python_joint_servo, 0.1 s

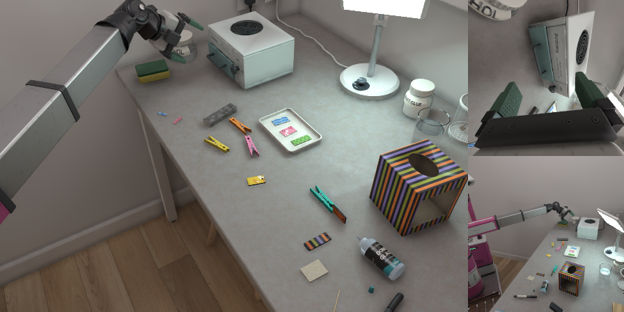R joints -87 95 205 205 -37 -59 -39, 92 1046 128, 55 55 -63, 44 45 78, 94. Camera 541 66 690, -24 69 -69, 96 28 -6
arm.servo_j([-1.515, 1.661, 0.205, 0.205, -0.647, -1.023, -0.688])
arm.gripper.move(0.094)

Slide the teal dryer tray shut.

arm.servo_j([-1.517, 1.664, 0.204, 0.204, -0.649, -1.026, -0.688])
